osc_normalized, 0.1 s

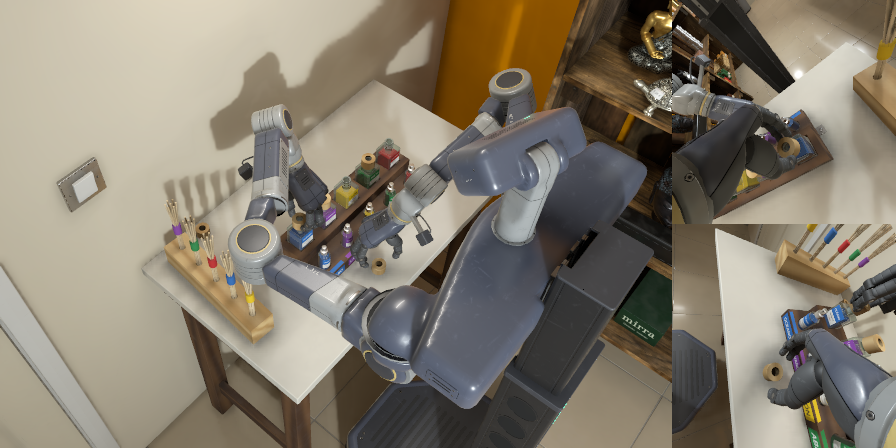R 320 -76 49, -9 -10 -99, 64 75 -14, 56, tips 15 11 124, 23 82 125, 6 82 126, -10 41 66, -22 39 59. L 482 11 142, 14 2 -99, 99 -1 14, 26, tips 15 -26 124, 24 -67 125, 6 -67 125, -10 -43 56, -22 -42 51. Base. Camera -169 692 1382, 38 -47 -80, -77 -64 1

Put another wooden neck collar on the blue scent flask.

[0.000, 0.000, 0.000, 0.000, 0.000, 0.000, -0.17, 0.000, 0.000, 0.000, 0.000, 0.000, 0.000, 0.000, 0.000, 0.000, 0.000, 0.000, 0.000, 0.000, 0.000, 0.000, -0.001, -0.004, 0.010, 0.000, 0.001, 0.028, 0.38, 0.000, 0.010, 0.001, 0.001, -0.015, 0.001, 0.000, -0.013, 0.001, 0.000, 0.000, 0.000, 0.000, 0.000, 0.000, 0.000, 0.000, 0.000]
